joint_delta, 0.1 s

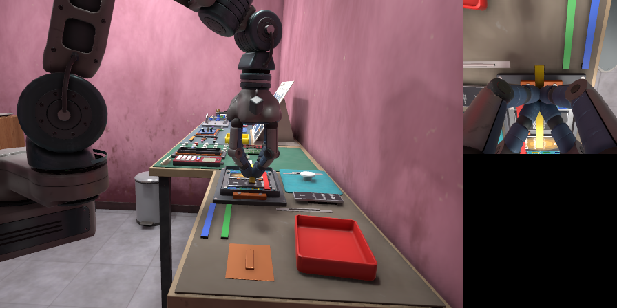R joints 76 -59 5 116 0 59 -108, 414 -251 75, 0 0 -100, -3 100 0, 4, tips 0 -12 156, 11 0 156, 0 11 156, -12 0 157. Torso joints 507. Base. Camera -26 -689 240, 64 74 -21, 76 -65 3

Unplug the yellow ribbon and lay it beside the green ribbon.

R556513475531503498431496t500508496i488500493m500487493r514500493 B500500500
